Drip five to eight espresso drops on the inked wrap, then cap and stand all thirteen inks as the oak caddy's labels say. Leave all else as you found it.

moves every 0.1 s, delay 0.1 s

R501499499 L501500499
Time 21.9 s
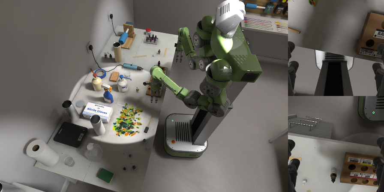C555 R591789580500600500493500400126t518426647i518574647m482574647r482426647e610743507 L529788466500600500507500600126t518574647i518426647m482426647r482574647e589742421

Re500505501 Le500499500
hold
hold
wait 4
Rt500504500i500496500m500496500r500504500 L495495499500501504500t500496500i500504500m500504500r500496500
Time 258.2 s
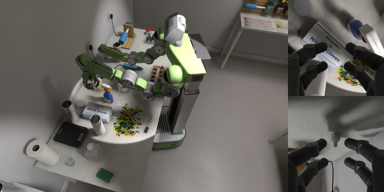C555 R413819629499570572400500498027t518478647i518522646m482522647r482478646e485775555 L412759464501600501589499546028t518522647i518478647m482478646r482522646e483722448

R501507508
R501504505
R502503502
R502503501
Rt500499500i500501501
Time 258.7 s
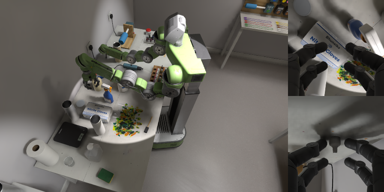C555 R413822634499570572400500498027t518479647i518521646m482522647r482478646e484774557 L412759464501600501589499546028t518522647i518478647m482478646r482522646e483722448

hold
hold
R503502499t500505500i500496501m500495500r500505500
R504501499
Rt500505500m500495500
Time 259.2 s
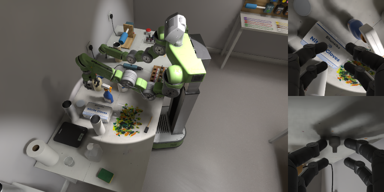C555 R413822634498570572400500498024t518480647i518521647m482520647r482480646e484774558 L412759464501600501589499546028t518522647i518478647m482478646r482522646e483722448

Rt500505500i500494500m500495500r500505500
Rt500505500i500494500m500495500r500505500
Rt500505498i500491497m500493497r500507497
Rt500514493i500477489m500479490r500520490
Rt500521489i500467482m500471484r500528484
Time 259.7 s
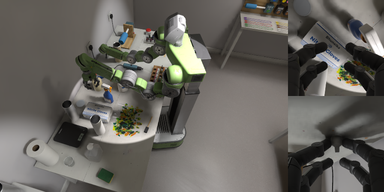C555 R413822634498570572400500498014t518486646i518516647m482511645r482489645e485774557 L412759464501600501589499546028t518522647i518478647m482478646r482522646e483722448

Rt500519491i500471485m500479489r500520489
Ri500472486r500518491
R502500498t500517492i500473487m500484492r500517492
R502497496r500516492
R501493492499501500500t500516492i500474488m500485492r500515492
R499485483496502502500t500513495i500478491m500488495r500511495
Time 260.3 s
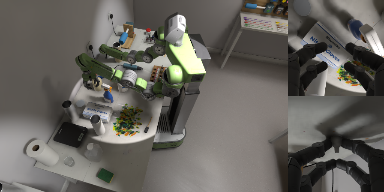C555 R413822634499570572400500498011t518488645i518515646m482505643r482495643e485774557 L412759464501600501589499546028t518522647i518478647m482478646r482522646e483722448

R497477473493503503500t500507498i500487496m500496499r500503499
R495473462490505504500t500506498i500488496m500498499r500502500
R493472456487507505500t500509496i500487495m500496498r500504498
R492472452486508505500m500495498r500505498
R492472452485509504500t500510496i500486494m500494497r500506497
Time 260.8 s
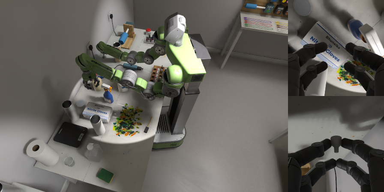C555 R411812618499579561400494505012t518487646i518515647m482506644r482493644e484772553 L412759464501600501589499546028t518522647i518478647m482478646r482522646e483722448

R494473452485509504500i500484494m500493497r500507497
R497472451485509504500t500511495i500483493m500492496r500508496
R504472452485509503500
R510472453484509503500r500507497
R517473454484509503500i500484493
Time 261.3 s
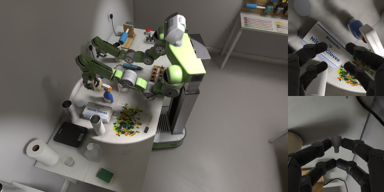C555 R408799593500592539403490522012t518487646i518515646m482506643r482494643e480764549 L412759464501600501589499546028t518522647i518478647m482478646r482522646e483722448

R521473454485510502500
R523473454485510501500
R523473454485510500500
R522476458486509500500
R520479463488508500500
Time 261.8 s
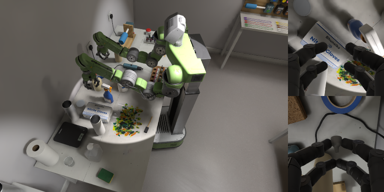C555 R418786569500599514409494540012t518487646i518515646m482506643r482494643e487754544 L412759464501600501589499546028t518522647i518478647m482478646r482522646e483722448

R515485474491506499500
R509491484494503499500
R504496493t500509496i500485494m500495497r500505497
Rt500505498i500491497m500499500r500501500
Rt500504499i500493498m500501501r500499501
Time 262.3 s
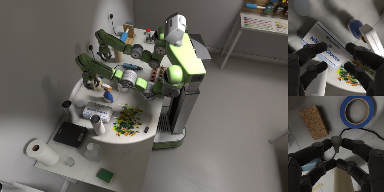C555 R424779557500600501412500548012t518487646i518515646m482506643r482494643e494744542 L412759464501600501589499546028t518522647i518478647m482478646r482522646e483722448

Rt500505498i500492497
R502499499m500499500
Rm500499499 B495499497
Ri500492497m500500499 B485496491
Ri500493497 B473493484
